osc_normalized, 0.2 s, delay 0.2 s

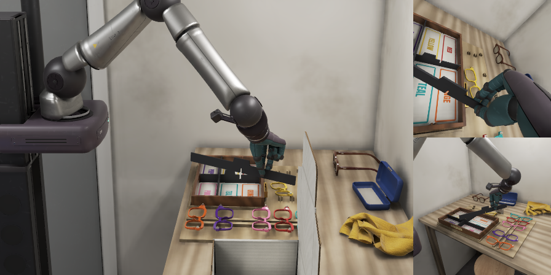R 594 -103 112, 4 8 -100, 52 85 9, 0, tips 15 41 124, 25 52 126, 7 54 124, -10 42 56, -22 42 51. Base. Camera 469 -1728 731, -1 95 -31, 100 1 -1

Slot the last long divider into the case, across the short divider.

[-0.056, 0.073, 0.001, -0.010, -0.016, -0.308, 1.00, 0.000, 0.000, 0.000, 0.000, 0.000, 0.000, 0.000, 0.000, 0.000, 0.000, 0.000, 0.000, 0.000, 0.000, 0.000, 0.000, 0.000, 0.000]
